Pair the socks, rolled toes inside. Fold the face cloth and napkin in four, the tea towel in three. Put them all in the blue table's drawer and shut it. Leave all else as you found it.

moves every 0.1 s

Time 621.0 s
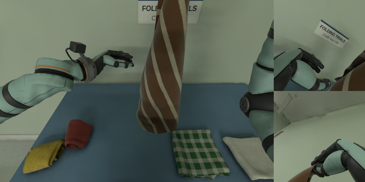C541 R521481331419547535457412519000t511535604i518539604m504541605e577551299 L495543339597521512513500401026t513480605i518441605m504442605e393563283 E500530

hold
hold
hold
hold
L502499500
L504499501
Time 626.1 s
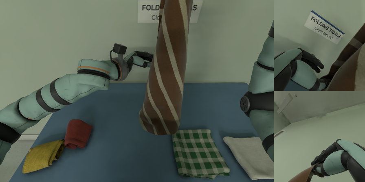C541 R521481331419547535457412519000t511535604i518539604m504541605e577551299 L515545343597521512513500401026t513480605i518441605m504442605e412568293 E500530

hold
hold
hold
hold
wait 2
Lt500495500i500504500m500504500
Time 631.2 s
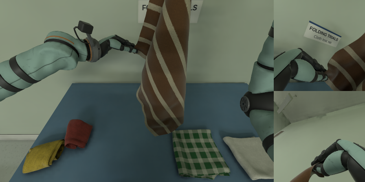C541 R521481331419547535457412519000t511535604i518539604m504541605e577551299 L498537348595531502499508400000t513467606i518457606m504460605e397550287 E500530

hold
hold
hold
hold
hold
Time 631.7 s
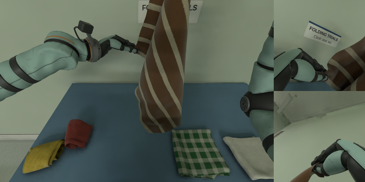C541 R521481331419547535457412519000t511535604i518539604m504541605e577551299 L499537347595531502499508400000t513467606i518457606m504460605e397550287 E500530

hold
hold
hold
hold
hold
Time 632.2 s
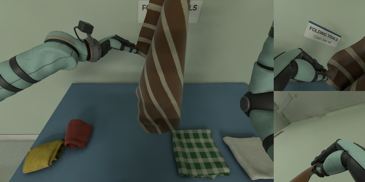C541 R521481331419547535457412519000t511535604i518539604m504541605e577551299 L499537347595531502499508400000t513467606i518457606m504460605e397550287 E500530

hold
hold
hold
hold
hold
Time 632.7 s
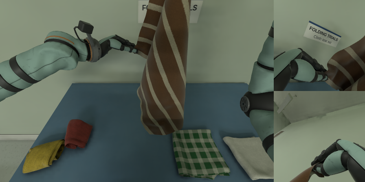C541 R521481331419547535457412519000t511535604i518539604m504541605e577551299 L499537347595531502499508400000t513467606i518457606m504460605e397550287 E500530

hold
hold
hold
hold
hold
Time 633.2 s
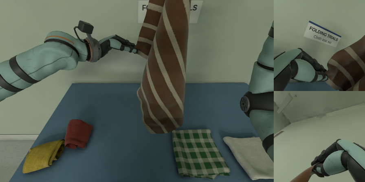C541 R521481331419547535457412519000t511535604i518539604m504541605e577551299 L499537347595531502499508400000t513467606i518457606m504460605e397550287 E500530

hold
hold
hold
hold
hold
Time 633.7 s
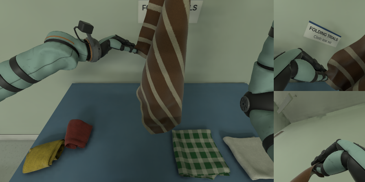C541 R521481331419547535457412519000t511535604i518539604m504541605e577551299 L499537347595531502499508400000t513467606i518457606m504460605e397550287 E500530

hold
hold
R501498501500502500500 L498495500502500502500
R502498504500504499500 L494492502503501505500
R502499508500506499500 L490487505504501507500
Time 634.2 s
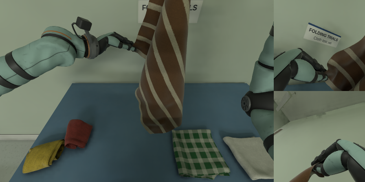C541 R521481333421548538457412521000t511535604i518539604m504541605e577550299 L497535349593535502498511401000t513467606i518457606m504460605e396548287 E500530

R502499511500508499500 L487482506506501509500
R503499513499509498500 L486481507507502511500
R503499514499510498500 L485480508508501512500
R503499514499511498500 L485479508509500512500
R503499514499511498500 L485479508509500512500
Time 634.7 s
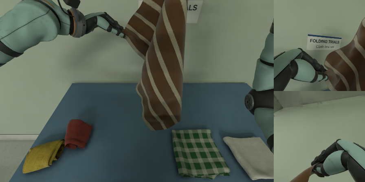C541 R523481341429551549458414529000t511535604i518539604m504541604e578548299 L489526353585552506493523403000t513467606i518457606m504460605e396538286 E500530

R502500514499510498500 L485480508509500512500
R502500514499510498500e495499501 L486481508509499512500
R502501514499511498500 L486481508509498511500
R501501514499511499500 L487482508509497511500
R501501514499511499500 L488482507509497511500
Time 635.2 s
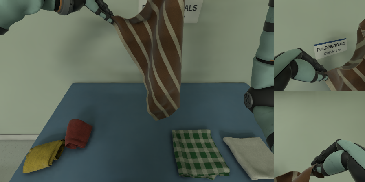C541 R524483351443554562463416540000t511535604i518539604m504541604e577547299 L480516360570569519487539409000t513467606i518457606m504460605e397531286 E500530

R501501514498510498500 L488482507510497511500
R501501513498510498500m500490495 L488484508510496510500
R500503513498511498500 L488485508510495510500
R500504514498510499500 L489484507510495510500
R500505514498510499500 L489485507510495510500
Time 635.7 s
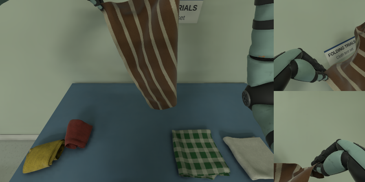C541 R525485360458559569469419550000t511535604i518539604m503540604e575544300 L472508365553576538485552416000t513467606i518457606m504460605e399526286 E500530

R500506513498510499500 L490486508510494510500
R500507513498510499500 L490486508510494509500
R500508513498510498500 L490486507510494509500
R500508513498510498500 L491487507510493509500
R500509513498510499500 L491487507510492508500
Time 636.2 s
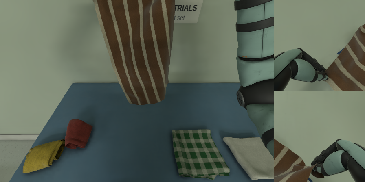C541 R525491369473563573477422559000t511535604i518539604m503540604e572544300 L466502371534575557484565425000t513467606i518457606m504460605e401523285 E500530

R500510513498510499500 L491487507510492507500
R500510512498509499500 L492489507510492507500
R500509511498508500500 L493490506509493507500
R500507508498507500500 L495492504507494505500
R500503504499505499500 L497494502505496503500
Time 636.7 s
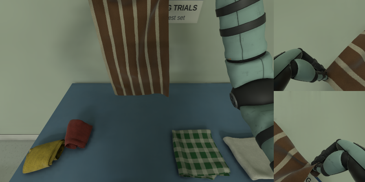C541 R525496375484566573486425565000t511535604i518539604m503540604e568545301 L461497376517567572485574434000t513467606i518456606m504460605e402522286 E500530

R500501501 L499496500503498502500
Rt506531483
hold
hold
R501498499
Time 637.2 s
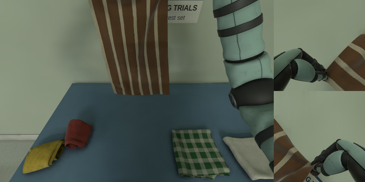C541 R525497376486566573486425565000t511535604i518539604m503540604e568545301 L461496376516566573485575435000t513467606i518456606m504460605e402522286 E500530

hold
hold
hold
hold
hold
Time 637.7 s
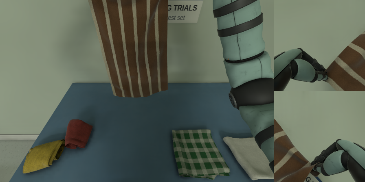C541 R525497376486566573486425565000t511535604i518539604m503540604e568545301 L461497376516566573485575435000t513467606i518456606m504460605e402522286 E500530

hold
hold
hold
hold
hold
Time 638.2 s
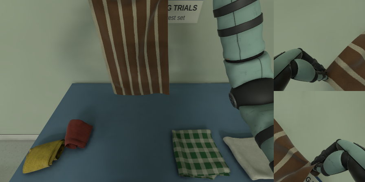C541 R525497376486566573486425565000t511535604i518539604m503540604e568545301 L461497376516566573485575435000t513466606i518456606m504460605e402522286 E500530

hold
hold
hold
hold
hold
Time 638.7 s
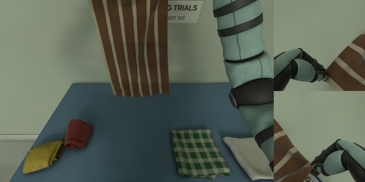C541 R525497376486566573486425565000t511535604i518539604m503540604e568545301 L461497376516566573485575435000t513466606i518456606m504460605e402522286 E500530

hold
hold
hold
hold
hold
